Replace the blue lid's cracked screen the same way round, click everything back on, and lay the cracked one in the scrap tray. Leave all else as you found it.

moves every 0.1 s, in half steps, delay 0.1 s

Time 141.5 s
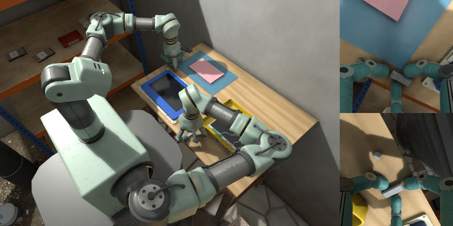C555 R505706365496600497407497536028t500478632i519511632m481511633e560654321 L490707471504600503514503401027t500521632i519489632m482489633e419637458

Rt500505500i496498500m505497500 Li496502500m504503500
Rt500504500i495497500m504497500 Lt500501499i496502500m504503500
Rt500504500i495497500m504497500 Lt500502499i496502500m504502500
Rt500499500i498499500m501500500 Li496503500m505502500
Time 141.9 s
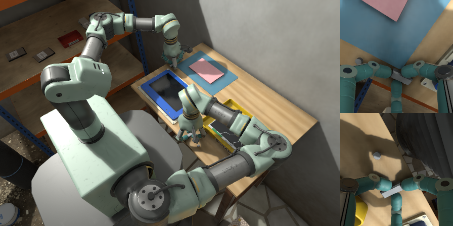C555 R505706365496600497407497536017t500483633i515509633m486508633e560654321 L490706471504600503514503401018t500518633i515491632m486492633e419637458

Rt500501498i497498497m504498497 Li496503500m505502500
Rt500504496i494496494m507496494 Lt500497499i499501499m502501498
Rt500507495i492495493m509494493 Lt500495498i496502497m504503496
Ri493496495 Lt500494497i495502496m505503495
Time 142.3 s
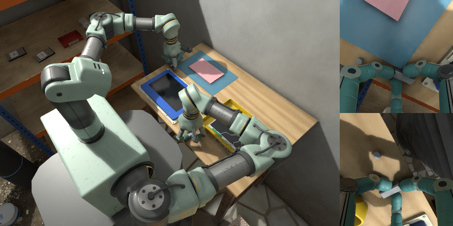C555 R505706365496600497407497536014t500484633i512507632m487508633e560654321 L490707471504600504514503401014t500520633i512494633m489494633e419637458

R499496497i494497497 L499494497t500493497m506504496
R499490497 L499488497m506505496
R499476497500490500500m508493494 L499470497500488500500
R498456499500468500500 L498444495500468500500
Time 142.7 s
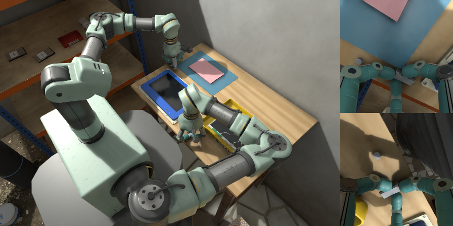C555 R505706365496600497407497536014t500484632i512507631m488508632e560654321 L490706471504600504514503401013t500518633i511495631m489493633e419637458

R494444504500444500500 L486432477500446500500
R485442515500426500500 L466438451500428500500i498501499m505507495
R474454530500416500500i497499498m507492493 L445460423500416500500
R460472548500412500500t500504497i501501501m504493495 L430478404500410500500
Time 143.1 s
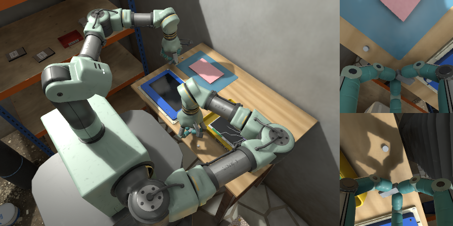C555 R504699366496600496401497514012t500484632i509505630m488509632e560647323 L489698469503600504536503407011t500518633i509495631m490492633e417633458

R451486560500410500500 L423492394500408500500t500494496i497501499m505508494
R444494568500410500500t500505497i501501501m504492495 L420496391500408500500m506509493
R444496568503410499500t500506496i496498497m505492495e439472579 L419498388500408500500t500492495i496501498m507510492
R444498568503410499500t500507496i495497496m505491495 L419496388500408500500
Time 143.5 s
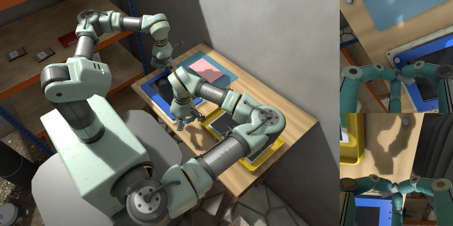C555 R498696374499600495406497467012t500483632i510506631m489508632e553639334 L477696454501600505575503434011t500518633i509495631m490493632e407634458

R444498568502410501500 L419496386500408500500m506510493
R443498569500410500500i497498498 L419496386498408499500
R451504562500416500500m506491494 L429504399498414499500
R464520546502426501500 L443520422497424501500
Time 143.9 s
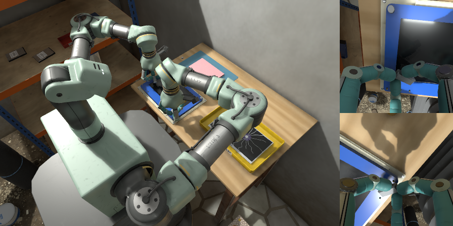C555 R489696386501600495432497427011t500483633i508505629m488508632e543634345 L465696437499600506597502477011t500518633i508495631m490493632e400637457

R478526526502444501500 L462526450499442502500i498501499m506511493
L481522473
Rt500505496i501500500m503493496 L493510486t500494495i501499501m504509495
hold
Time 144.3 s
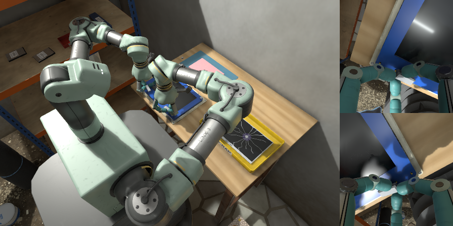C555 R484699392503600496461497408011t500483633i508505629m488508632e537633351 L457699427497600505599503512011t500518633i508495631m490493632e398640457

Rt500506496
Rt500505497m502495497 Lt500493496
Rt500504498i501501501m502496498 L498498499497498501500t500495497i499501499m502505498
R501500492500502500500 L495500502496486505500
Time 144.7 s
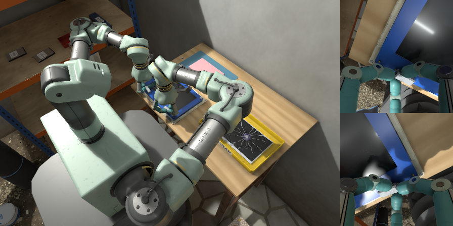C555 R484700392503600496463497407012t500483632i509505629m488508632e537633351 L457700426497600504599503514011t500518632i509494631m490493632e398641457

R503502488500504500500m502495498 L490502504492476510500
R505504487 L489504506494476510500m502506498
Lt500494497m503507497
R502502494 L496502498t500493496i498501498m503508496
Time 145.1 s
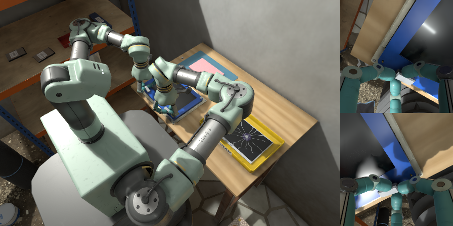C555 R484700391503600496461497408012t500484632i510506630m487508632e538634350 L456700427494600501598506521011t500518632i509494631m490493632e397641457

R501500498 L498500495
R498500499 L500500496i498501499
R496498498 L502498496m504508495
R497500497t500503498 L501500498
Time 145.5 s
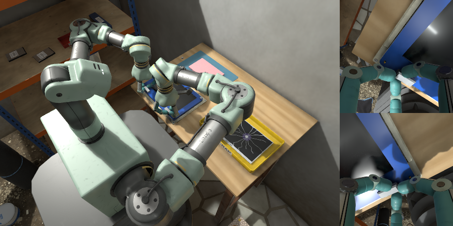C555 R485701391503600496461497408012t500484632i510506630m487508633e538634350 L455701427491600500596509526011t500518632i508495630m489493633e397642457

Rm503495497
R499502497t500504497i499499499m504494496 L499502497
R499504497t500505497i498499499 L499504497
Ri497498498m505493496
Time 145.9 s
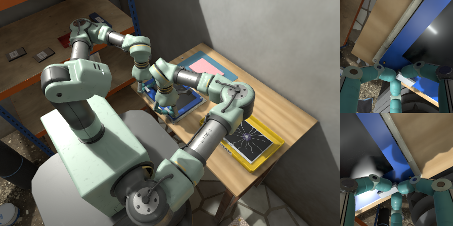C555 R485701391503600496461497408012t500483632i510506630m487508632e538634350 L455701427491600500596509526011t500518632i508495630m489493633e397642457

Rt500506497i497498498m506493495
Rt500507496i497498497m507492494
Lm505509494
Lt500492495i497501498m506510493
Lm507510493
Rt500503498i498499499m503496497 Lt500496498i498501499m504505497
R499502497t500500501i499500500m501500500 L499500497t500500501i500500501m501500500
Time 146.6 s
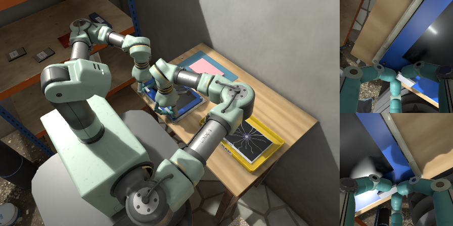C555 R485701391503600496461497408011t500484632i509505629m487508632e538635350 L455702427491600500596508526011t500518632i508495630m489493633e397642457

Rt500498500i501501500m499501500 Lt500502500i502499500m499499500
Rt500497500i503502500m497502500 Lt500503500i503499500m497499500
R499500497t500495500i504502501m496502500 Lt500504500i504498500m495498500
R499496497m496502500 L501496498t500505500i507496501m493497500
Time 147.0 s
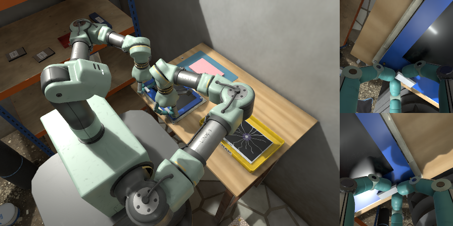C555 R485702391503600496461497408014t500482632i509506629m487509632e538635350 L455702427491600500596508526013t500519633i509494631m489492633e397642457

R500488496t500499500i505503501m497501500 L501488498t500502500i507496501
R500478496504500502500i505503502 L499478497499502497500t500501500m496499500
R495472502508498506500i505503502m498500500 L506470490496506490500t500498500i503498501
R487472516515498511500 L516470478489510480500i502499501
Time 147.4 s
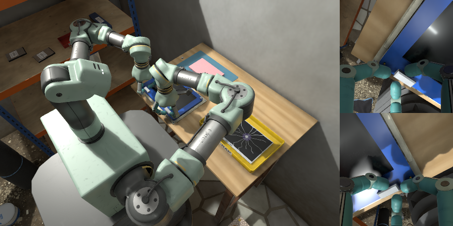C555 R485701391503600496461497408022t500479632i514509630m483511632e538634350 L455701427491600500596508525025t500523632i516490632m483489633e397642457

R476478531522496516500i502501501 L527478466485514474500
R468488541523496518500 L535488458484516472500
R471494538522496516500 L533494462486514477500
L522496472491510485500
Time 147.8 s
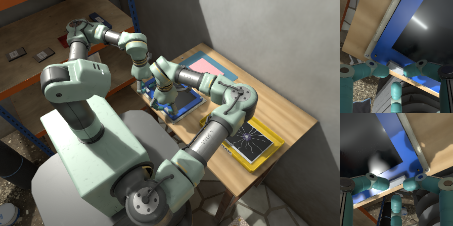C555 R482698395496600505462503407025t500479632i517510632m482510632e540635349 L459698423503600493598499519026t500521632i518489632m482489633e394642456

hold
R496498500 L503496493497502497500
hold
hold
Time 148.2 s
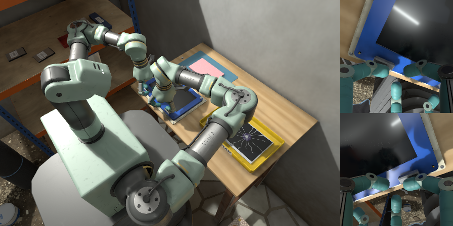C555 R479697398492599511463507407025t500479632i518510632m482510632e540638349 L462697420509599489599493515026t500521632i518489632m482489633e394643456

hold
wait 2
L501498498
L500500500
hold
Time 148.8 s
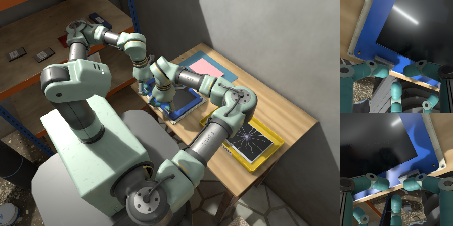C555 R479698398492599511463507407025t500479632i518510632m482510632e540638349 L462697420509599488599493515026t500521632i518489632m482489633e393643456

hold
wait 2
R502502496 L500502496502500501500
R502508496 L500508494
R502514496 L500512494
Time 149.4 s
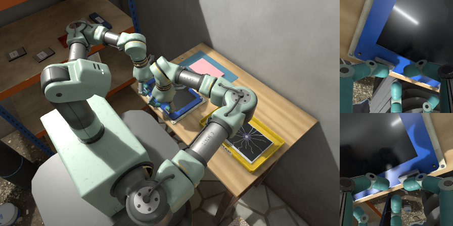C555 R479698398492599511463507407025t500479632i518510632m482510632e540638349 L462698421509599489599493515026t500521632i518489632m482489633e393643456

R501516498 L500514496
R501516498500502500500 L501516498
R499516497i501500501 L499518497
R498520499 L502522496
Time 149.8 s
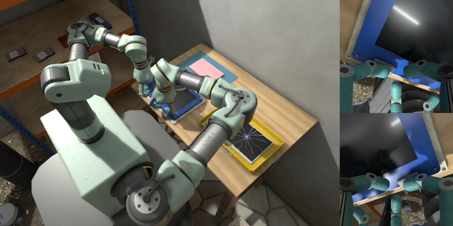C555 R479700398492599511463507407025t500479632i517510631m482510632e540639349 L462700420509599489599493515026t500521632i517490631m482489633e394644456

R498524499i502501504 L502524496i502499504
Li502499505
Ri504503507 Li504498507
Ri505504508 Li505498508
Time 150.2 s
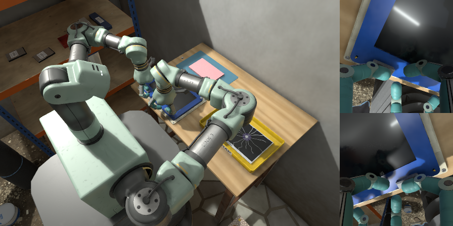C555 R480701398492599511462507408024t500479632i516508628m482510632e540640349 L462701420509599490599493515024t500521632i515491628m482489633e394645456

Ri506505509 Li507497509
Ri508505510 Li508496510
Ri509506511 Li510495511
Ri510506512 Li511495511
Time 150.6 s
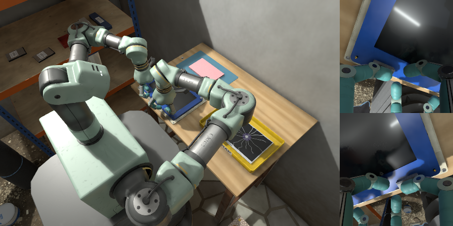C555 R479701398493599510462507408023t500479632i514508628m482510632e539640349 L462701420508599491599493515022t500521633i513492628m482489633e395645456

R501512498t500498500i513508512m498501500 L502510501t500502500i514493512m498499500
R507488488500500500500i514509512 L513486516500500500500i516492512
R520466472496500498500i516510512 L527466539503500503500i517491512
R541464443495500496500i518511512 L550464577506500502500i519491512
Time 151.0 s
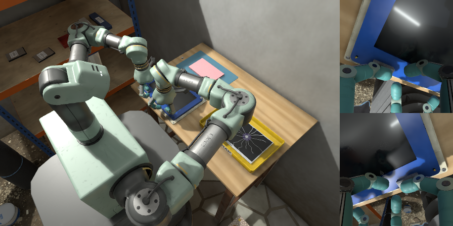C555 R479700398493599511463507408024t500478632i514508630m481511632e540639349 L462701421508599491599494515024t500522633i513491630m481489633e395645456

R561472417495500496500 L567472604505500504500i516494507
R573486398495500496500i507505502e572492421 L579484622505500504500i498501497
R578492391i494496494 L584490630507500505500i491505493
R578496391494500498500i490494492 L585494635i490505493
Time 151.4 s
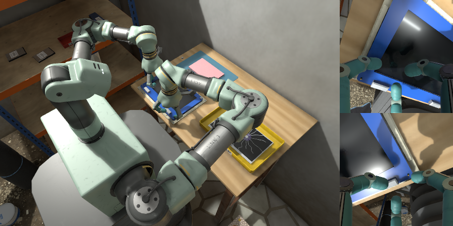C555 R487696388495600508463505407038t500477632i531518641m480511632e547635342 L471697435506600493599495515038t500523632i530483640m480488633e401642457

R577498393493500497500i490494493 L585498635507500503500i494503495
R577498393493500495500 L585498635507500503500
R577498393493500495500 L585498635507500503500
R577500393493500495500i499499499 L585496635507500503500
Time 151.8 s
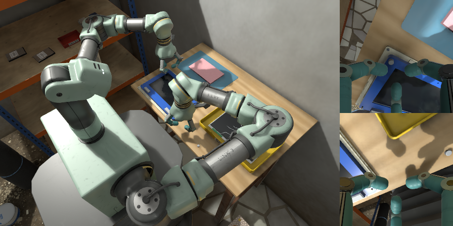C555 R500696371496600505463503407031t500477632i521512633m480511632e558635327 L485696456503600495599497515031t500523633i521488633m480488633e412640458

R573506398493500495500 L581500627507500503500
R554528423493500495500 L565524603507500503500
R533546451 L546546571507500503500
R514544478494498498500 L523546538
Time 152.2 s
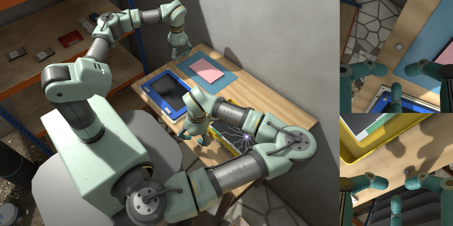C555 R511697356499600502463502407030t500478632i520512633m480511632e565633310 L498697477501600498599499515030t500523633i520488632m480488633e429638456

hold
hold
hold
hold
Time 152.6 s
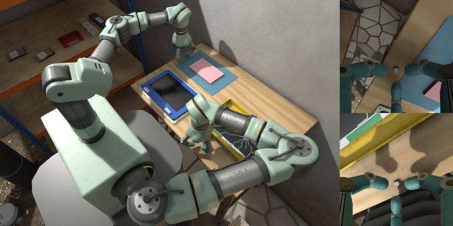C555 R513703353500600500464500407030t500478632i520512632m480511632e566636308 L501703482500600500599500514030t500523632i520488632m480488633e435641455

hold
hold
R499508497502500501500t500504500i496498500m504498500 L500506500t500496500i496502500m505503500
R499518497 L500514500499498502500
R500524496i496498500m504498500 L500522500i496502500m504502500
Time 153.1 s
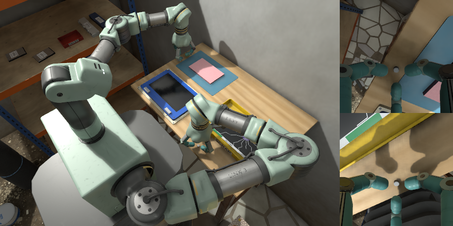C555 R513703353500600500463500407029t500478632i519511632m480511632e566637308 L501703482500600500599500514029t500522633i520489632m481489633e435641455

R499522497i498498499m503499499 L501520498t500500499i498501499m502501498
R499514497i499499500m501499500 L501514498t500498498i496503497m505503497
R499508497t500501499i497498498m503498498 Lt500501500i499501500m501501500
Rt500501501i500500501m500500501 Lt500498499i496502498m504502498
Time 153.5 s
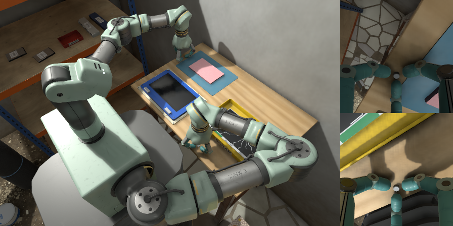C555 R513707353500600500463500407021t500482632i516509632m484509632e566639308 L501707482499600500599501515020t500519632i516491632m485492631e436643455

Rt500501500i497499499m503498499 Lt500496498i494503497m506503497
Rt500504498i495497497m505497497 Lt500494497i492504495m507504495
Rt500505497i493496496m507496496 Lt500501502i503498503m496498503
Rt500503499i496498498m504498498 Lt500503503i506497504m493496504
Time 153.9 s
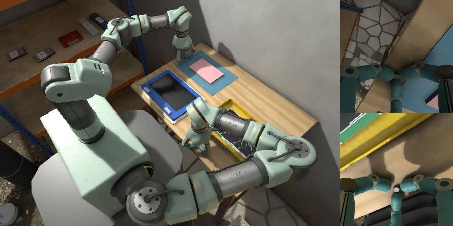C555 R513707353500600500464500407015t500483631i513508631m487507631e566640308 L501707482499600500599501515009t500515630i510494629m491495629e436643455

Rt500497502i505503503m495503503 Lm493496504
Rt500495503i507504504m493504504 Lt500502502
Li502499501m498499501
Rt500504502i498499502m502499502 Lt500495501i497502501m503502501
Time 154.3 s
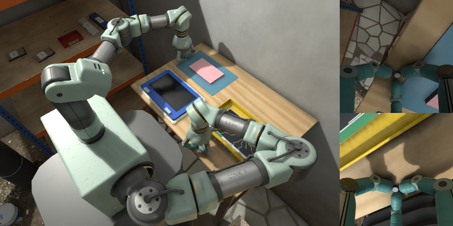C555 R513707353500600500463500407014t500484631i513508631m487507631e566640308 L501707482499600500599501515018t500517632i515492632m485492632e436643455

Ri497498501
Li496502500m504502500
Rt500505500i496498500m504497500 Lt500496500i495502500m504503500
Rt500504500i496498500m504497500 Lt500496500i496502500m504502500
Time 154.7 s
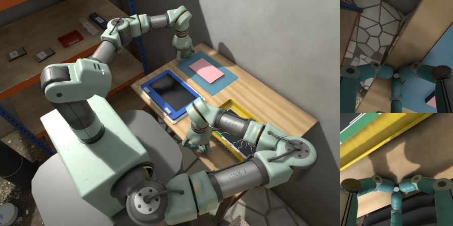C555 R513707353500600500464500407011t500487633i512507632m488507633e566640308 L501707482500600500599500515012t500513633i513493633m487493633e436643455

Rt500504500i496498500m504497500 Lt500496500i496502500m504502500
Rt500502498i496497497m504498497 Lt500499499i498502498m503501498
Rt500506494i490494491m510494491 Lt500495495i492505493m508505493
Rt500511491i485491486m515492486 Lt500491492i487508488m513508488
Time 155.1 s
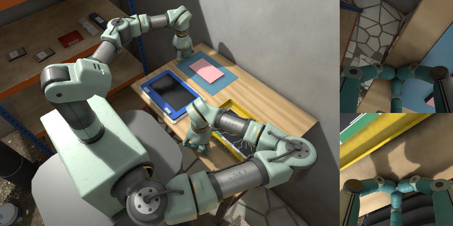C555 R513707353500600500464500407005t500490633i510506633m490505633e566639308 L501707482500600500599500515006t500510633i510494633m490494633e436643455

Rt500510492i486492488m514492488 Lt500490492i486508488m514508488
R499496497t500510493 L499496497t500490493
R499492497 L499490497
R499480497 L497472497
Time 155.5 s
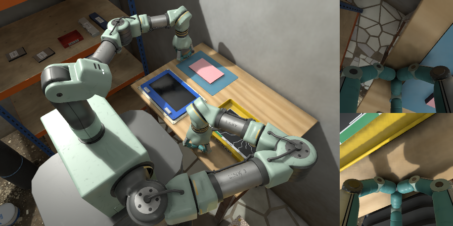C555 R513707353500600500463500407004t500491631i509505631m491505632e566640308 L501707482499600500599501515004t500510631i509495631m491495632e436643455

R499460497 L494438493
R494446504 L478422476
R483438519 L449430446
R469444539 L418458416
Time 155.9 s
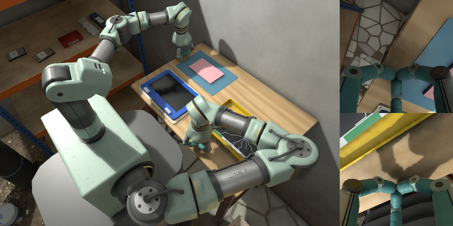C555 R513703353500600500463500407004t500490632i509505632m491505632e566637308 L500701482499600500599501515004t500510632i509495631m491495632e435639455

R453462561501502498500 L398480397500502500500
R443480574 L388492389
R438492582 L384496383
R437498584 L385498381
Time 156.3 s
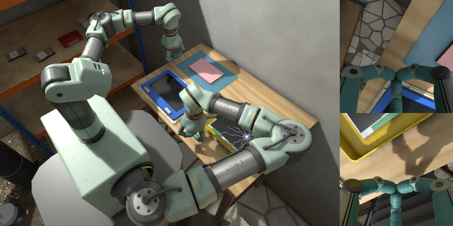C555 R507696361500600500463500407004t500490632i509505632m491505632e562632318 L487696468500600501599500515004t500510632i509495631m491495632e417637458

R435498583 L384498378
R435498583 L385498381
R435498583 L383498380
R443504576 L392502390
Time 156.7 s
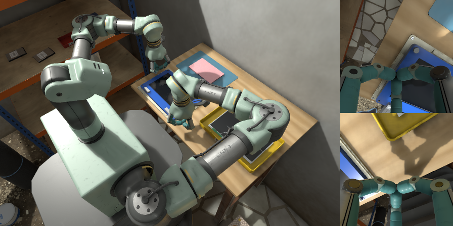C555 R498696375500600500463500407004t500490632i509505632m491505632e553632333 L469696450500600501599500514004t500510632i509495631m491495632e399638457

R458518554 L410516409
R476526531 L437526433
R491522511 L465522459
R498512504
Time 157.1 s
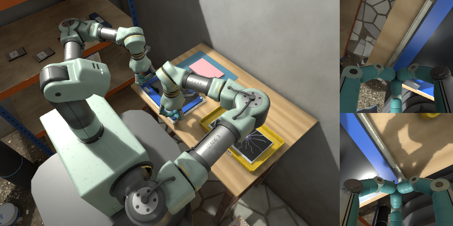C555 R490698385501600500463500407004t500490632i509505632m491505632e546634343 L454698435500600501599500515004t500510632i509495631m491495632e387640455

hold
hold
L499498497
hold
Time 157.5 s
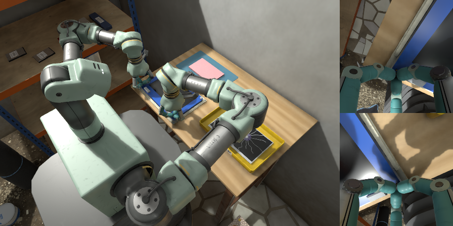C555 R490700386500600501463501407004t500490632i509505632m491505632e545635343 L452700433500600500599500514004t500510632i509495631m491495632e385641454

R497500497 L501504498
R497504497499498502500 L501510498501500498500
R497506497 L501512498
L500510500
R501502498 L499504497
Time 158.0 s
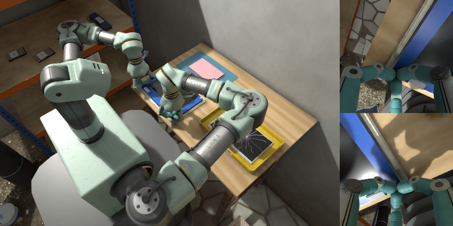C555 R489700386500600500463500407004t500490632i509505632m491505632e545635344 L452701433500600500599500514004t500510632i509495631m491495632e385641454

R500500500 L500502496
R498500499
R497500497 L503500497
hold
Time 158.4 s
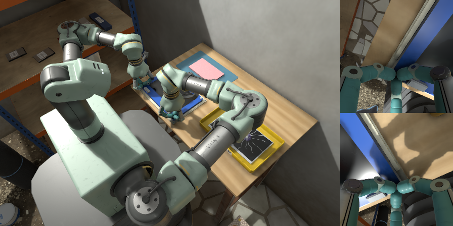C555 R489701386500600500463500407004t500490632i509505632m491505632e545636344 L452702433500600500599500515004t500510632i509495631m491495632e385642454

R500500496 L501500498
hold
R499502497 L499500497
R499502497
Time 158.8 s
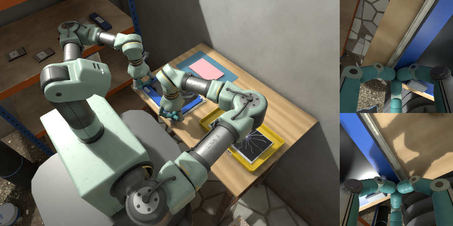C555 R489701386500600500463500407004t500490632i509505632m491505632e545636344 L452702433500600500599500514004t500510632i509495631m491495632e385642454

hold
hold
R499504497 L499504497
R499508497 L499510497
R499514497 L499516497
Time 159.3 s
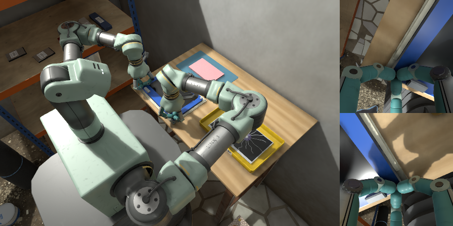C555 R489702386500600500463500407004t500490632i509505631m491505632e545636344 L452702433500600500599500514004t500510632i509495631m491495632e385642454

R499518497 L499520497
R499518497 L499518497
hold
R499516497
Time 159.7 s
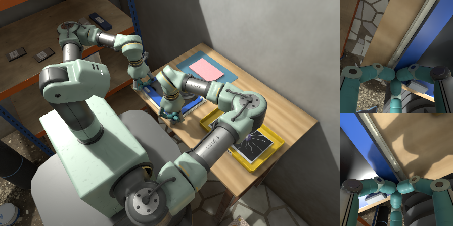C555 R489702386500600501463501407004t500490631i510505631m491505631e545637344 L452703433501600501599499515005t500509631i510494631m491494631e385642454

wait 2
R499506497t500505497i492496495m507496495 L499506497t500495497i492505495m508505495
R499498497t500500501i499500500m501500500 L499500497t500500501i499500500m501500500
R499496497t500498500i501501500m499501500 L499498497t500502500i501499500m499499500
Rt500497500i503501500m498501500 Lt500503500i502499500m498499500
